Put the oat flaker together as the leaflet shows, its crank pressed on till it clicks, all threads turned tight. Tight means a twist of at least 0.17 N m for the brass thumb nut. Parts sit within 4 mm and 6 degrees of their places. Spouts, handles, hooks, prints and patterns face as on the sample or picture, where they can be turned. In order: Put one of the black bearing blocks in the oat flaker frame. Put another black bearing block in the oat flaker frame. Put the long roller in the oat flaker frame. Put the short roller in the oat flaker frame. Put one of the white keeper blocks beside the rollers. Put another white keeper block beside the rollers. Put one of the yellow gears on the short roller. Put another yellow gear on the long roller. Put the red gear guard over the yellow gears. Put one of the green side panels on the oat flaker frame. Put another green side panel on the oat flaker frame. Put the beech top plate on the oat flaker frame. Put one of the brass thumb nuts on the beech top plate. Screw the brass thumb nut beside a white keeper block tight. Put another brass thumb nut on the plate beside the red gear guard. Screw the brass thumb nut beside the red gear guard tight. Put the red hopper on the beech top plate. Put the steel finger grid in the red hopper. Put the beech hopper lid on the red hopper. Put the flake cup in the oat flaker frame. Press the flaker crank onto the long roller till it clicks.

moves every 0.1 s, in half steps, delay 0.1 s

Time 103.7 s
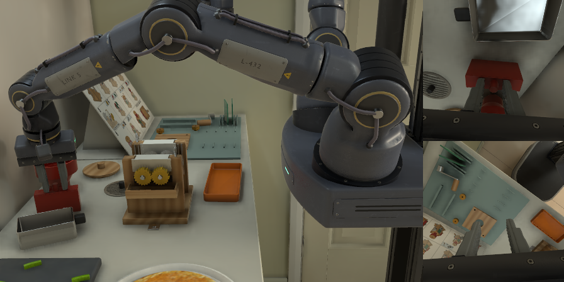C521 R501547563500600501560500420039e576468553 L411605460494597525403500474027e485519426

hold
hold
hold
hold
hold
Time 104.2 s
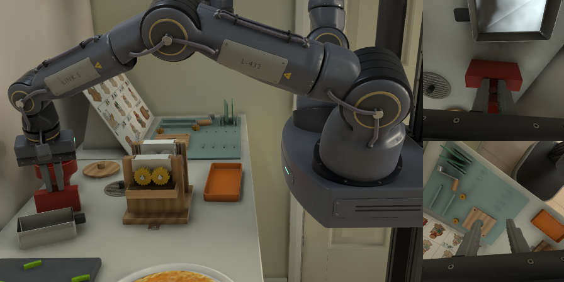C521 R501547563500600501560500420039e576468553 L411605460494597525403500474012e485519426

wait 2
L502484500
L504466499500502500500
L512436497500504500500
L521414493500506500500
L536402489500508500500
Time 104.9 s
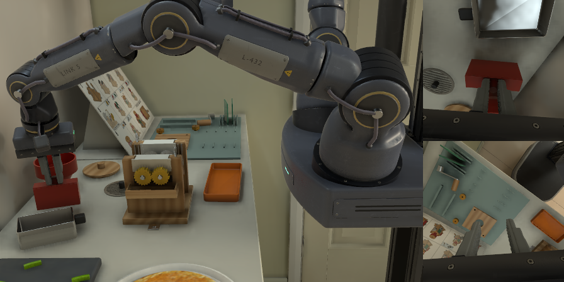C521 R500547563500600501560500420039e576468553 L413596460494597525403500476012e488511424

L550404484500512500500e543422483
L563410481500514500500e552420477
L573416478500514500500
L584430474500514500500
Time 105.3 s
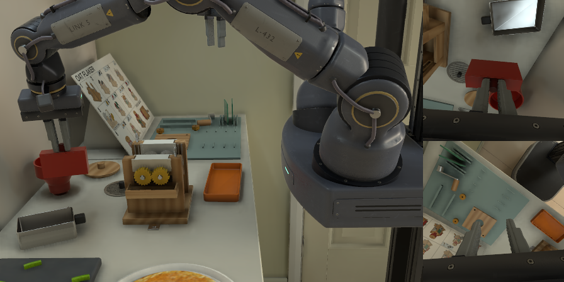C521 R501547563501600501560500420039e576468553 L423577457496597525401500484012e499494419

L592440472500514500500
L600452470500516498500
L602466471500516498500
L606480469500514500500
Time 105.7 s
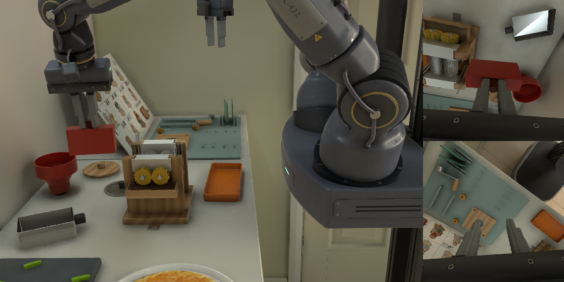C521 R501547563501600501560500420039e576468553 L442566451498597525400500494012e515481411

L607494466500514500500
L597516468500510498500
L577536477500506498500
L544542487
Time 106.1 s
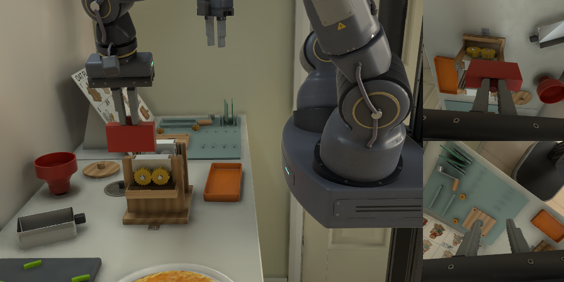C521 R501547563500600501560500420039e576468553 L462567445500597525400500502012e528474404

L517534494502502500500
L504520499
hold
hold
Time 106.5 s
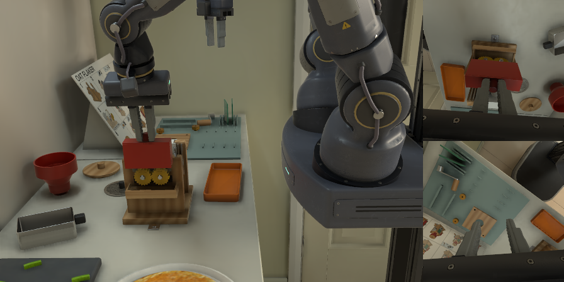C521 R500547563500600501560500420039e576468553 L466573444501597526400500504012e527475403

hold
L502502501
L505506503
L504510501500498500500
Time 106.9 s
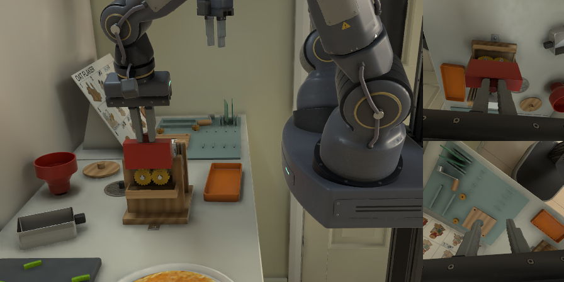C521 R501547563500600501560500420039e576468553 L466574445501597526400500504012e527475403

L502514500
L502526500
L502536500
L502540500
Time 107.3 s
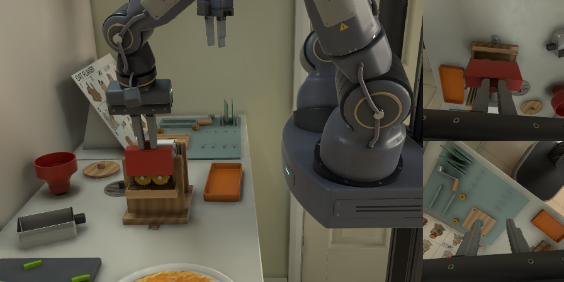C521 R501547563500600501560500420039e576468553 L466579445501597526400500503012e524476404

L501540498
L502532500
L502520500
L502508500
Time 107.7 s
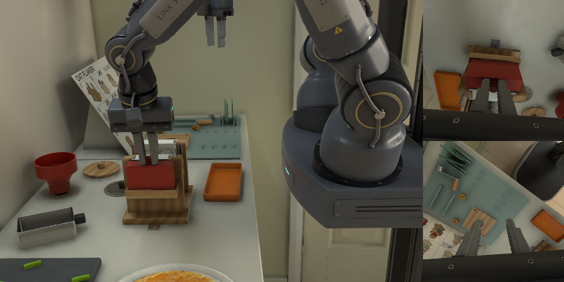C521 R501547563500600501560500420039e576468553 L466586445501597526400500503012e520479404

hold
hold
L502500500500500500507
hold
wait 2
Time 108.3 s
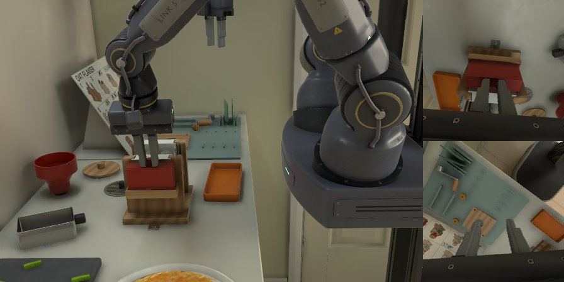C521 R501547563500600501560500420039e576468553 L466586445501597526400500503018e520479404

hold
hold
R507502513 L503482495
R511506530502496500500 L504464489
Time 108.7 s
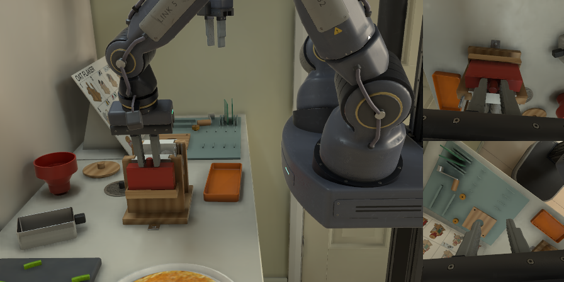C521 R501547564500600501560500420039e576468553 L466585444501597526400500503019e521478404

R518516551504484499500 L505438476498492499500
R522526567506474501471 L512424462495484495500
R524538573510466500500 L519420450490474494500
R525542570512464497500 L527428442488468495500
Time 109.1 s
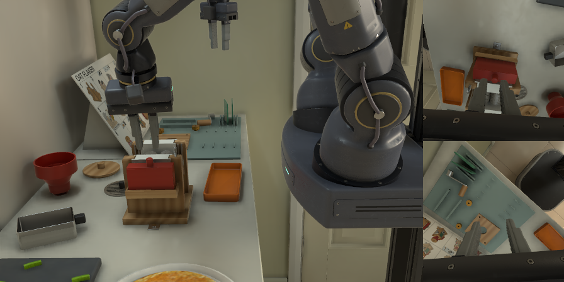C521 R505552576500600505572503431038e576468552 L468571437501597522400503492019e531473402

R521546563512464497500 L530438437488464493500
R521550563512462497500 L535442432488462493500
R520554559511462495500 L538448427488462493500
R517556555511464495500 L540456427488464495500
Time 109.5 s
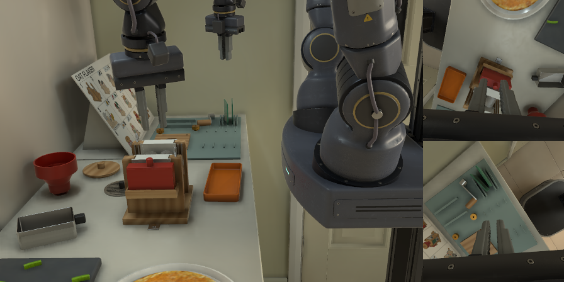C521 R509563589501599513588505453010e571468553 L475559424500599514406505466019e545469399

R517560554511462495500 L543460422488462495500
R516560550511462493500 L543464424489462496500
R515562546511464493500 L545468423489464496500
R512568542511466493500 L545472421487464499500
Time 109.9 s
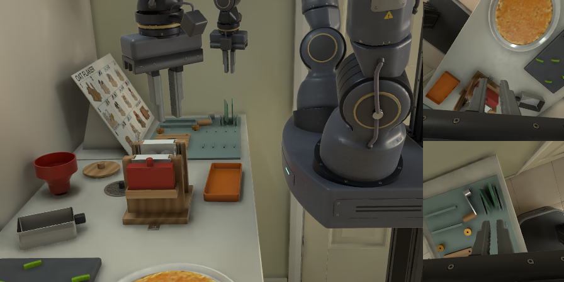C521 R511576600501598520598503478010e562469556 L483551408500600506419504442019e557468396

R511572538509468494500 L546476417489466498500
R508572535509474494500 L545480421491470498500
R506562525505484497500 L536486436494480499500
R503542514 L525492457
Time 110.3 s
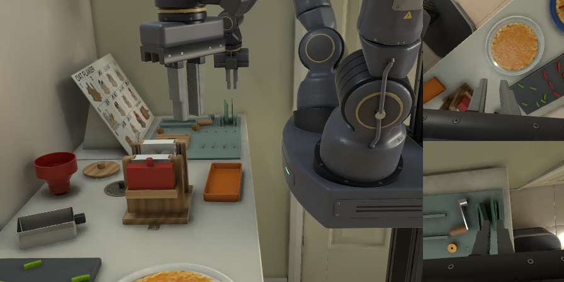C521 R513591607501597525600500497010e550473560 L492547393500600500433500426019e568468395

R503520505 L513496478
L506498492
hold
hold
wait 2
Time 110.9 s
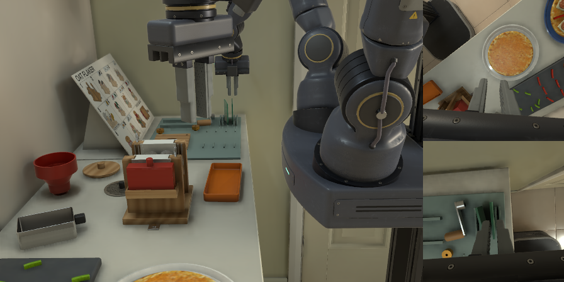C521 R513593608501597526600500497010e548474562 L493547390500600500433500426019e569469394

L500500500
hold
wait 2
R500506502
R499514506502498500500
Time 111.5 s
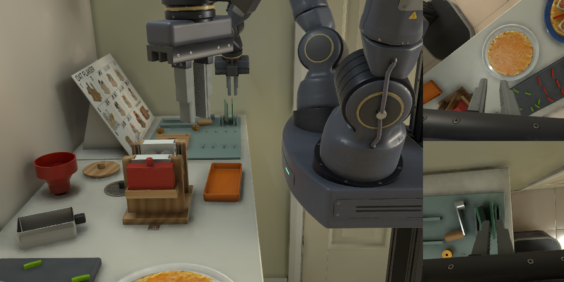C521 R513593608501597526600500497010e548475562 L493547390500600500433500426019e569468395

R498528511 L502500501
R500538510
R500534510
R501522506
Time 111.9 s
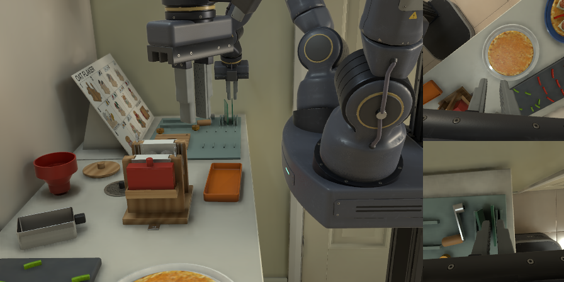C521 R513600610501596526600499498010e542478565 L493547390500600500433500426019e569469395

R503510503
hold
hold
R501498498500500500491
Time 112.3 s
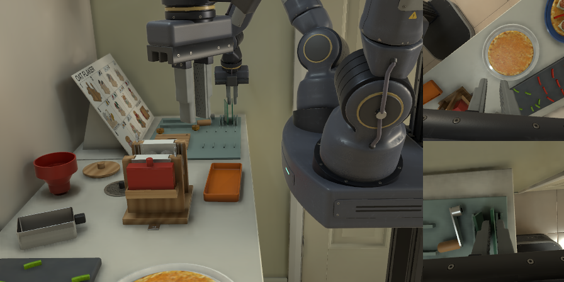C521 R513602611501596526600500498010e541479565 L493547390500600500433500426019e569469395

hold
hold
hold
hold
hold
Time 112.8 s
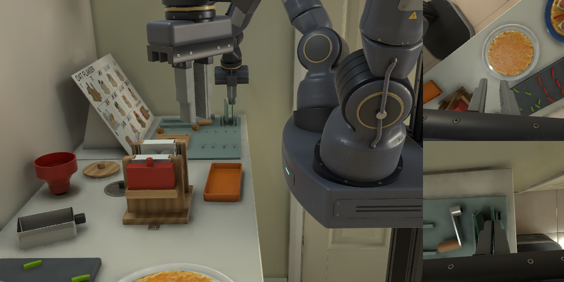C521 R513602611501596526600500498002e541479565 L493547390500600500433500426019e569469395

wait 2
R502484500
R502466500
R504440493
R508422482
R506422455
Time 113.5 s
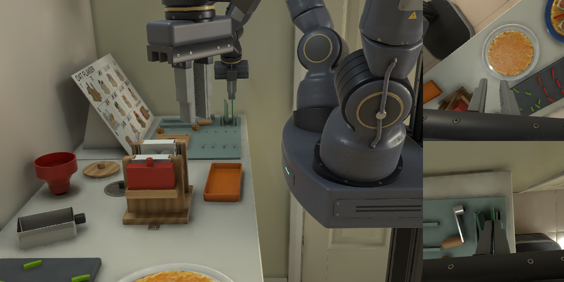C521 R513594610501596526600500498002e550474561 L493547390500600500433500426019e569469395

R501430426
R494448407
R488460400 L501498498500498500500
R481468396
